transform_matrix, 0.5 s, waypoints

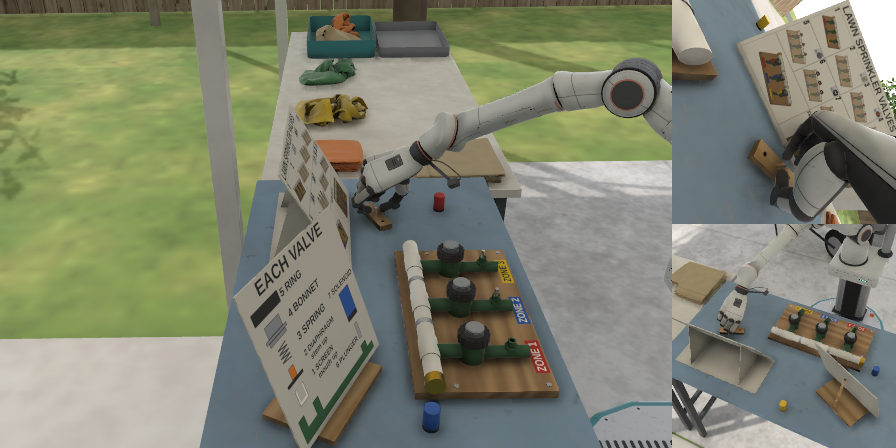R 825 -369 871, 22 -35 -91, 94 34 9, 8, tips 24 46 155, 25 88 157, 9 62 105, -14 57 93, -30 55 85. Base. Camera 887 1140 1723, 2 -86 -51, -100 -2 -1
matrix: -0.274 0.937 0.219 0.825 0.872 0.338 -0.354 -0.369 -0.405 0.094 -0.909 0.871; gripper: 0.008; thumb: 0.024 0.046 0.155; index: 0.025 0.088 0.157; middle: 0.009 0.062 0.105; ring: -0.014 0.057 0.093; little: -0.030 0.055 0.085
base: 0.000 0.000 0.000

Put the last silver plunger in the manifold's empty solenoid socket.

matrix: -0.273 0.936 0.220 0.825 0.872 0.338 -0.354 -0.369 -0.406 0.095 -0.909 0.870; gripper: 0.000; thumb: 0.024 0.052 0.155; index: 0.025 0.083 0.157; little: -0.030 0.056 0.084
